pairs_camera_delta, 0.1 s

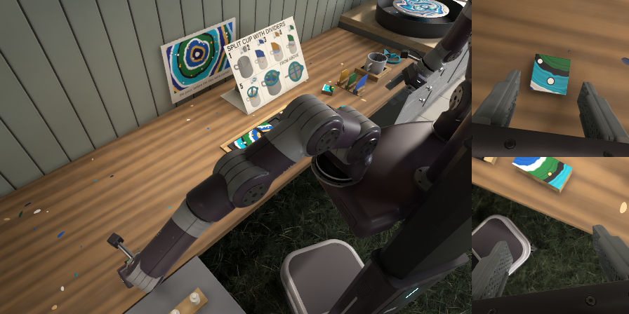R 606 -248 1159, -48 50 72, 25 -71 66, 94. L -264 286 797, -38 25 89, 74 -49 45, 68. Base. Camera 844, -1 -67 -74

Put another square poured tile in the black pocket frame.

R: position x=+0 y=+0 z=+0 | L: position x=-6 y=+2 z=+11 rotation rx=+0.0 ry=-0.1 rz=+0.0 | base forward=+0 left=+0 turn_left=+0.0
